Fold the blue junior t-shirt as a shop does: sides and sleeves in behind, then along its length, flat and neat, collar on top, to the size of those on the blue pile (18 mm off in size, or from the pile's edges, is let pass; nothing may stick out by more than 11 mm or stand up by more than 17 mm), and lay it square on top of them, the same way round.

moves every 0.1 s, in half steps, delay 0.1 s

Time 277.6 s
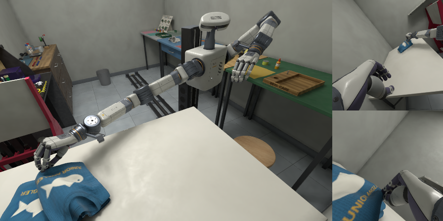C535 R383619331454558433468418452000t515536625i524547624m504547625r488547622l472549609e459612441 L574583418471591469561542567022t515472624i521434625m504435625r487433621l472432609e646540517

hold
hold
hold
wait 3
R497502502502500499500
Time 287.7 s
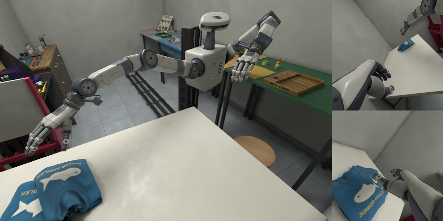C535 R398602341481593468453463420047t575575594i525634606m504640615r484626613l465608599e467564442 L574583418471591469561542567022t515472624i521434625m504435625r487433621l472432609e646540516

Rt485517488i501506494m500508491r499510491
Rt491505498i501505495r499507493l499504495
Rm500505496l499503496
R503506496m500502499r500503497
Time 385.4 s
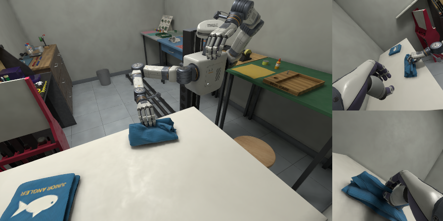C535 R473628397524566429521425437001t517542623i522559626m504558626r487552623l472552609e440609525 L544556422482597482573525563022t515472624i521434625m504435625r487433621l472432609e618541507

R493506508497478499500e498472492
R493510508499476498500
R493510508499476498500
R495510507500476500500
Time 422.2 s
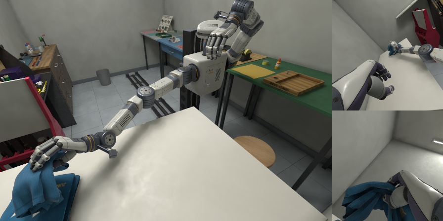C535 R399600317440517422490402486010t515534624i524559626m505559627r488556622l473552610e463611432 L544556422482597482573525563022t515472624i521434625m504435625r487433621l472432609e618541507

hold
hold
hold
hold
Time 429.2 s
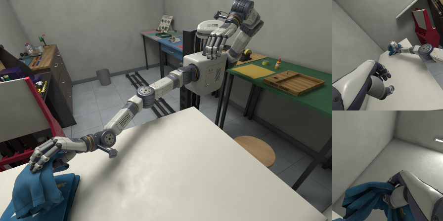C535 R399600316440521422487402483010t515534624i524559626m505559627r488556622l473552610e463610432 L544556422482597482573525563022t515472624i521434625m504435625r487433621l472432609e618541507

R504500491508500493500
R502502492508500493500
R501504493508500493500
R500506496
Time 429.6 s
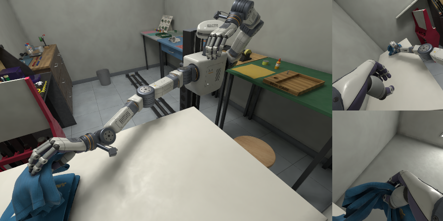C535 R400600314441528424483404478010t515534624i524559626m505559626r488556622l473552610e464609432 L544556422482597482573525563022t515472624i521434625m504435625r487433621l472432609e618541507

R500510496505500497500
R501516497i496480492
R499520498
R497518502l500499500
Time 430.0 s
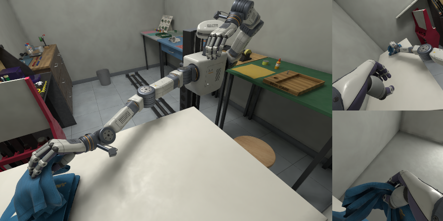C535 R399603314442532425481405475010t514534624i523559626m505559626r488556622l473552610e465609431 L544556422482597482573525563022t515472624i521434625m504435625r487433621l472432609e618541507

R497516506498500501500t505532486
R495512512497502502500i500479491
R494510517493502504500
R493510520493500504500
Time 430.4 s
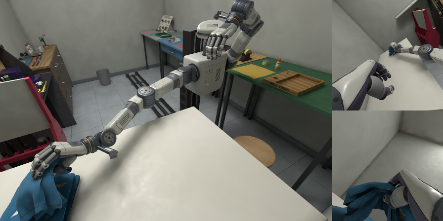C535 R399606315442530425482405475010t514534624i519558626m505558626r488556622l473552610e463611432 L544556422482597482573525563022t515472624i521434625m504435625r487433621l472432609e618541507

R494510522493500504500m500488495
R495508519495500503500
R494506517495500503500
R494506517496500505500
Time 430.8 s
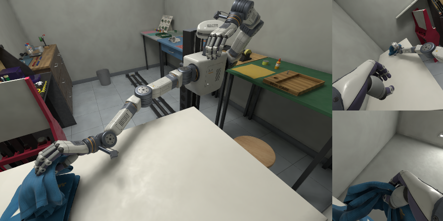C535 R398607318441526424484403480009t514534624i518558626m504558627r488556622l473552610e459611436 L544556422482597482573525563022t515472624i521434625m504435625r487433621l472432609e618541507

R494506517
R495506516497500502500
R494504515
R496502514497500502500
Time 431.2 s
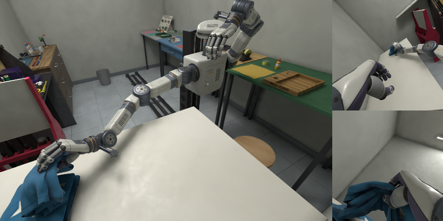C535 R396608321440523423486403482009t514534624i518558626m504558627r488556622l473552610e456612439 L544556422482597482573525563022t515472624i521434625m504435625r487433621l472432609e618541507

R494502515
R493502513
R497502511498500501500
hold
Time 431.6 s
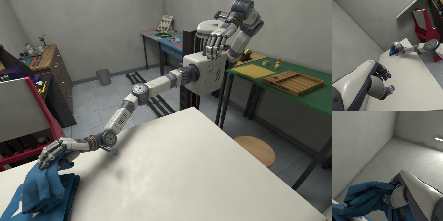C535 R396609324440521423487402483009t514534624i518558626m504558627r488556622l473552610e454611442 L544556422482597482573525563022t515472624i521434625m504435625r487433621l472432609e618541507

R499500503
hold
hold
hold
hold
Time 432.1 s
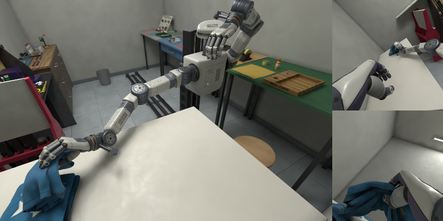C535 R395609325440521423488402483009t514534624i518558626m504558627r488556622l473552610e454611442 L544556422482597482573525563022t515472624i521434625m504435625r487433621l472432609e618541507

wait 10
R499502503
R498506505501500497500
R498510508503500496500
R499510510504500495500
R499510510505500497500
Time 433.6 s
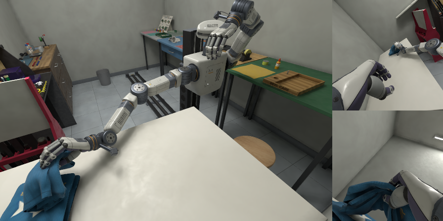C535 R395610326440522423486403482009t514534624i518558626m504558627r488556622l473552610e453611444 L544556422482597482573525563022t515472624i521434625m504435625r487433621l472432609e618541507

R499512510505500497500
R498514508505500497500
R498516508506500494500
R499514510508500493500
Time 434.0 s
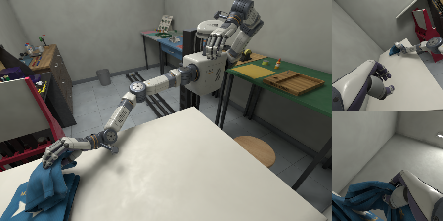C535 R395613327441526424484404479009t514534624i518558626m504558627r488556622l473552610e451611446 L544556422482597482573525563022t515472624i521434625m504435625r487433621l472432609e618541507

R500514509508500493500
R500514509508500493500
R498518508508500493500
R499518507508500493500i502479492
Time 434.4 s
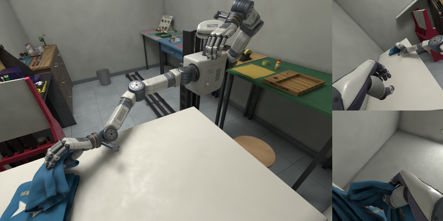C535 R395616329442533425480405474009t514534624i518558626m504557627r488556621l473552610e449610449 L544556422482597482573525563022t515472624i521434625m504435625r487433621l472432609e618541507

R499518507508500493500
R501516506510500492500e493504513
R501516506510500492500l500499499e495504512
R502516503510500492500t504534485e496504509
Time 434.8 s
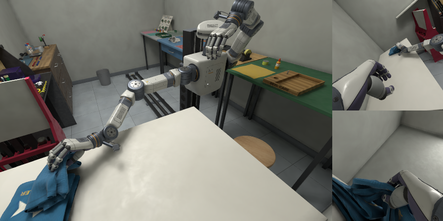C535 R395620331444539427476408469009t515533624i523557626m504557627r488556621l473551610e447610452 L544556422482597482573525563022t515472624i521434625m504435625r487433621l472432609e618541507

R501516502508500493500e498500505
R500514500509500495500m500488494e499500503
R500512500509500495500e501500502
R501512497508500493500
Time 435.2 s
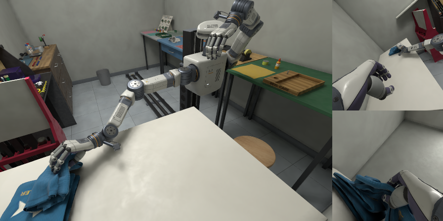C535 R395623331445545429473411464009t515533624i523557626m504557626r488556621l473551609e446610453 L544556422482597482573525563022t515472624i521434625m504435625r487433621l472432609e617542507

R501512497508500493500
R503512496506500494500
R503510496505500497500
R501508497503500498500
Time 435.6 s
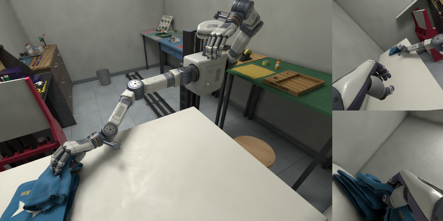C535 R395625331447550431470413460009t515533625i523557626m503557626r488555621l473551609e446610453 L544556422482597482573525563022t515472624i521434625m504435625r487433621l472432609e617541507

hold
R499504498
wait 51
R500504496
R501504493
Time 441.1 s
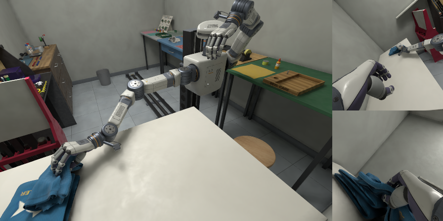C535 R396625331447551432469414459009t515533625i523557626m503557626r488555621l473551609e447610453 L544556422482597482573525563022t515472624i521434625m504435625r487433621l472432609e617541507

R502504487
R504504486
R506504483
R506504483
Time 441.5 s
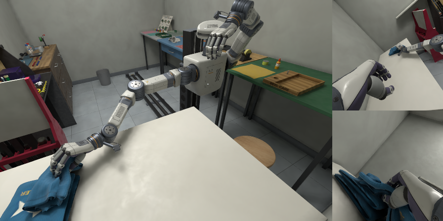C535 R396625329447551432469414459009t515533625i523557626m503557626r488555621l473551609e447610451 L544556422482597482573525563022t515472624i521434625m504435625r487433621l472432609e617541507

R507504480
R505504481
R507504480
R506504483
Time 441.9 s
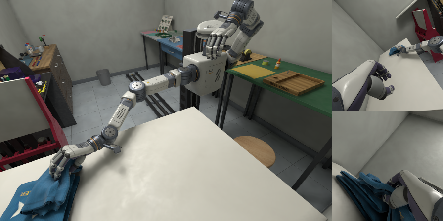C535 R397625326447551432469414459009t515533625i523557626m503557626r488555621l473551609e449611448 L544556422482597482573525563022t515472624i521434625m504435625r487433621l472432609e617541507

R508504482
R506504483
R507504484m501489495
R504504486
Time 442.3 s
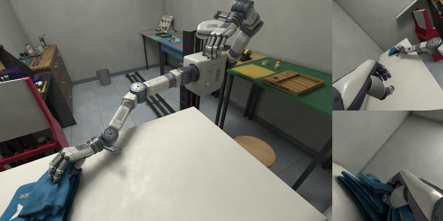C535 R398625324447551432469414459009t515533625i523557626m503557626r488555621l473551609e451611445 L544556422482597482573525563022t515472624i521434625m504435625r487433621l472432609e617541507

R504504491
hold
hold
hold
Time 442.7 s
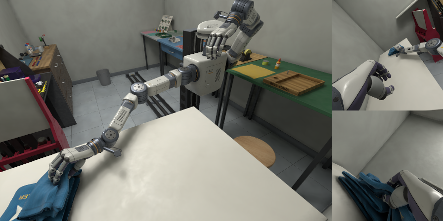C535 R398625323447551432469414460009t515533625i523557626m503557626r488555621l473551609e453611444 L544556422482597482573525563022t515472624i521434625m504435625r487433621l472432609e617541507

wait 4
R503500496500500500500
R503498496498500501500
R503494496497500502500
R503494496
R504494495497500502500
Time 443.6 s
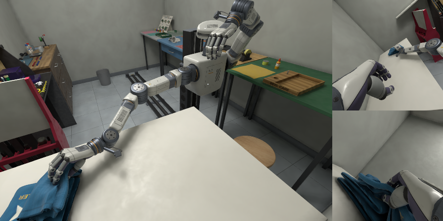C535 R398624322446549432470413461009t515533625i523557626m503557626r488555621l473551609e453611444 L544556422482597482573525563022t515472624i521434625m504435625r487433621l472432609e617541507

R505496493497500502500
R506498490497500502500
R507500487
R509500483498500501500
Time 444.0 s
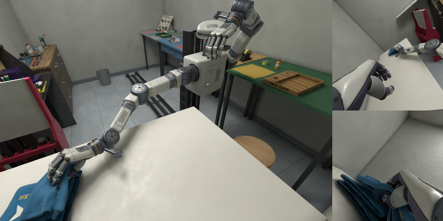C535 R399624321446547431471412462009t515533625i523557626m503557626r488555621l473551609e454611443 L544556422482597482573525563022t515472624i521434625m504435625r487433621l472432609e617541507

R509500483
R507500484
R508500486
R507500487e514498483
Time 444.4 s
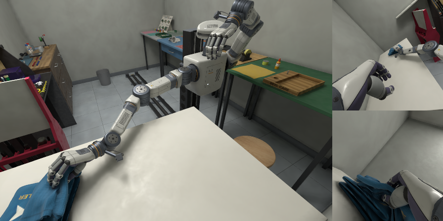C535 R401623318445547431472412463009t515533625i523557626m503557626r488555621l473551609e456612439 L544556422482597482573525563022t515472624i521434625m504435625r487433621l472432609e617541507

R508500486e514496483
R507500487e515496482
R507500487
R505502488
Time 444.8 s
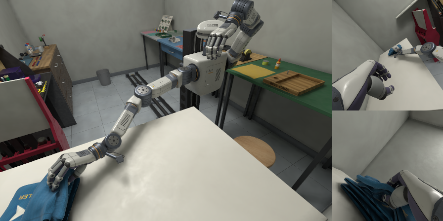C535 R402623316445547430472412463009t515533625i523557626m503557626r488555621l473551609e459612437 L544556422482597482573525563022t515472624i521434625m504435625r487433621l472432609e618541507

R504502491
hold
hold
hold
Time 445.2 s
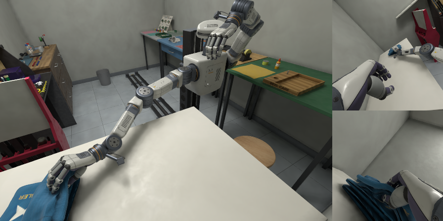C535 R403624314445547430472412463009t515533625i523557626m503557626r488555621l473551609e461612434 L544556422482597482573525563022t515472624i521434625m504435625r487433621l472432609e618541507

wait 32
R500502500501498497500
R500504500503498496500
R499508498504500495500
R499508498505500497500
R500508500505500497500
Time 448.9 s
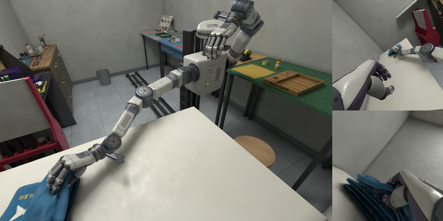C535 R403624314447549431470413461009t515533625i523557626m503557626r488555621l473551609e461612435 L544556422482597482573525563022t515472624i521434625m504435625r487433621l472432609e618541507

R498508501
R499508503
R498508505
R499506510
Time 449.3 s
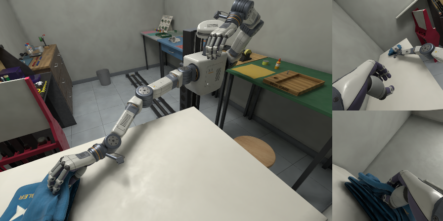C535 R403625315447551432469414460009t515533625i523557626m503557626r488555621l473551609e461612435 L544556422482597482573525563022t515472624i521434625m504435625r487433621l472432609e618541507

R498504513501500497500
R497504515i497480491
R495504516
R495504516l500499500
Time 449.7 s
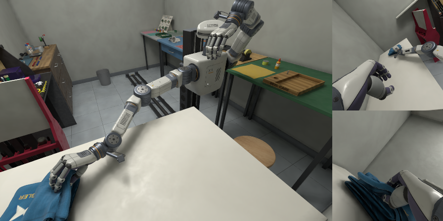C535 R403626317448551432469414460009t515533625i523557626m503557626r488555621l473551609e457611438 L544556422482597482573525563022t515472624i521434625m504435625r487433621l472432609e618541507

R495504516i495481492
R498504517
R496504518
R495504516m501488495
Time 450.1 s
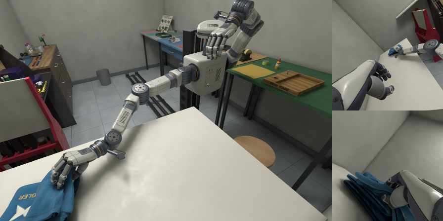C535 R403626320448551432469414460009t516532625i528555626m504557626r488556621l472550609e454611442 L544556422482597482573525563022t515472624i521434625m504435625r487433621l472432609e618541507

R495504516
R497504515t503536485
R495504516
R497504515l500499500
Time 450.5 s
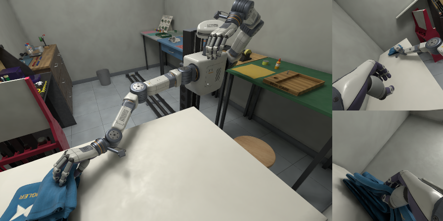C535 R402626322448551432469414460009t516531625i528554626m504557626r488556621l472550609e452610445 L544556422482597482573525563022t515472624i521434625m504435625r487433621l472432609e618541507

R496504514
R496504514t503537484
R496504514
R496504514m501487494
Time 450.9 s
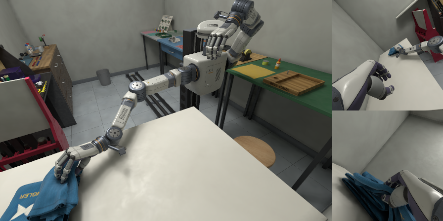C535 R402626325448551432469414460009t517532625i528555626m504557627r488556621l472550609e450610448 L544556422482597482573525563022t515472624i521434625m504435625r487433621l472432609e618541507

R495504512
R497504511
R496504509
hold
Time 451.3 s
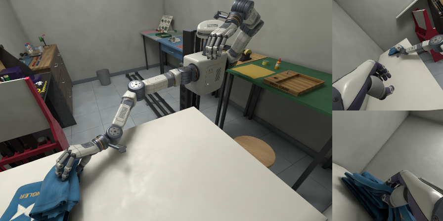C535 R402625327448551432469414460009t517532625i528555626m505557627r488556621l472550609e448610450 L544556422482597482573525563022t515472624i521434625m504435625r487433621l472432609e618541507

hold
hold
R498502501501502502500
R498500501499502503500
R498496501497502504500
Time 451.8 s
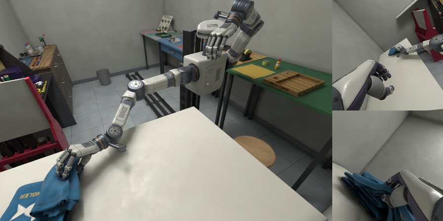C535 R402625328448551432469414460009t517532625i528555626m505557627r488556621l472550609e448610451 L544556422482597482573525563022t515472624i521434625m504435625r487433621l472432609e618541507

R497496502496504505500
R498494501496504505500
R498496501497506502500
R499496498498506501500
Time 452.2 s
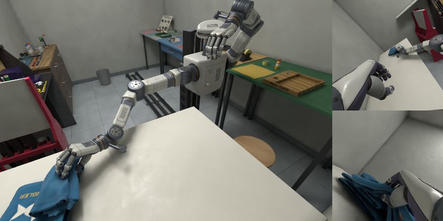C535 R402624328445548432470412463009t517532625i528555626m505557627r488556621l472550609e448610451 L544556422482597482573525563022t515472624i521434625m504435625r487433621l472432609e618541507

R498498497498508501500
R501498493500508500500
R501500490501510502500
R502498487501510502500
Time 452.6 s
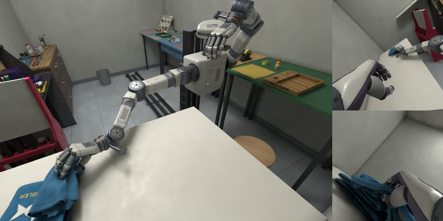C535 R401624327442547433469412465009t517532625i528555626m505557627r488556621l472550609e449610449 L544556422482597482573525563022t515472624i521434625m504435625r487433621l472432609e618541507

R501500486500510500500
R502500483
R500500484500504500500
R503500485500504500500
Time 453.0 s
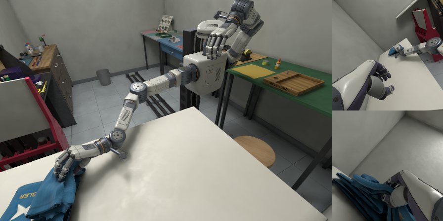C535 R401624325438547437467412467009t517532625i528555626m505557627r488556621l472550609e452610444 L544556422482597482573525563022t515472624i521434625m504435625r487433621l472432609e618541507

R503500485
R503500485
R500502484500502500500
R503502485
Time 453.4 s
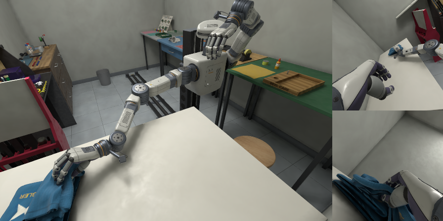C535 R402623322437547438466412467009t517532625i528555626m505557627r488556621l472550609e455611441 L544556422482597482573525563022t515472624i521434625m504435625r487433621l472432609e618541507

R503502485
R503502485500502500500
R503502485
R504502486
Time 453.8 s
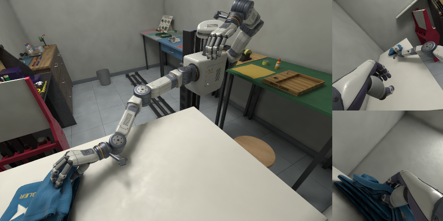C535 R402624319436547439466412468009t516532625i528555626m505557627r488556621l472550609e459611437 L544556422482597482573525563022t515472624i521434625m504435625r487433621l472432609e618541507

R502500487
R502500487
R503500489
hold
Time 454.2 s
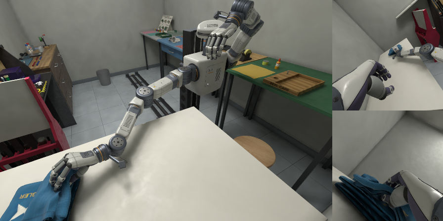C535 R403624317436547439466412468009t516532625i528555626m505557627r488556621l472550609e462612434 L544556422482597482573525563022t515472624i521434625m504435625r487433621l472432609e618541507

hold
hold
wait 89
R500500496
R499500494
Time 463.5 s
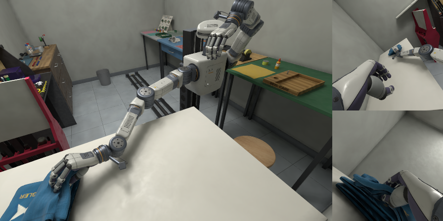C535 R403624316436547439466412468009t516532625i528555626m505557627r488556621l472550609e463612433 L544556422482597482573525563022t515472624i521434625m504435625r487433621l472432609e618541507

R500502491500498500500
R499502489500496500500
R499500489e514514488
R500500488500496500500
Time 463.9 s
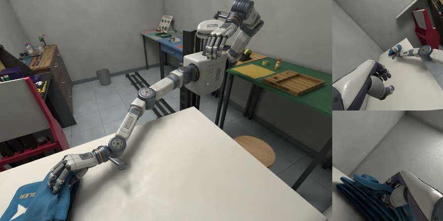C535 R403624315436547439466412467009t516532625i528555626m505557627r488556621l472550609e465613431 L544556422482597482573525563022t515472624i521434625m504435625r487433621l472432609e618541507

R500502491
R500500491t503536484
Rt501528489i492487494m499492495r500499499l499503501
Rt500513496i492498498m499499498r500503500l499509501
